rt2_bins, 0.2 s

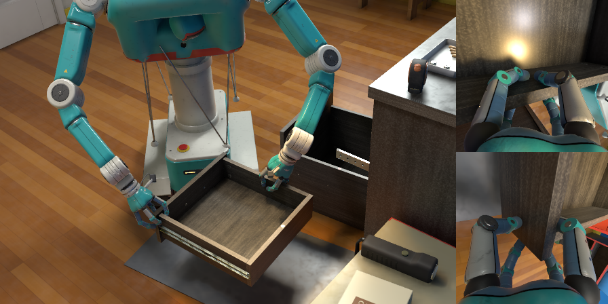R 568 -118 255, 23 51 -83, 93 12 34, 24, tips 0 -27 121, 22 0 120, 0 10 119, -22 0 122. L 431 239 246, -11 -49 -87, 17 -87 46, 28, tips 0 14 122, 14 0 122, 0 -28 121, -20 0 120. Camera 1903 156 1508, -80 -2 -60, 4 100 -9

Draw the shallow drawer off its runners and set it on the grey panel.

0 126 128 116 128 128 128 236 128 127 128 128 128 128 128 128 128 128 128 128 126 128 117 128 128 128 228 128 128 129 128 128 128 128 128 129 128 128 128
